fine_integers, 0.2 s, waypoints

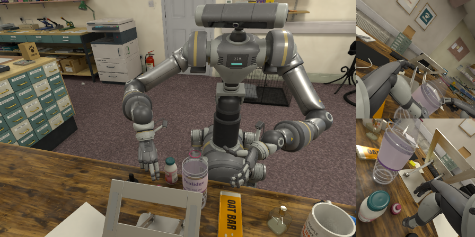R 619 -298 111, 0 0 -100, 93 36 0, 62, tips 12 2 104, 20 77 105, 5 77 105, -8 34 56, -18 32 50. L 636 -59 189, 10 -99 -13, -100 -10 0, 81, tips 13 31 89, 18 -110 90, 3 -111 91, -11 -111 88, -25 -104 72. Camera 1120 -116 650, -84 -15 -53, -15 99 -4
61886,-29819,11142,17815,25862,52,6178,1215,232,10429,1970,7681,10516,519,7658,10500,-842,3379,5571,-1812,3243,5014,63635,-5855,18886,13849,-12541,12078,8060,1258,3076,8902,1765,-10992,8956,322,-11080,9113,-1070,-11058,8790,-2532,-10380,7156

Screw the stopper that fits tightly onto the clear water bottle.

61885,-29785,11131,17794,25872,76,6155,1216,217,10427,1966,7687,10513,513,7622,10500,-850,3326,5564,-1792,3237,5013,63623,-5852,18873,13860,-12534,12075,8060,1272,3080,8966,1758,-11045,9034,327,-11096,9105,-1063,-11061,8784,-2558,-10463,7016
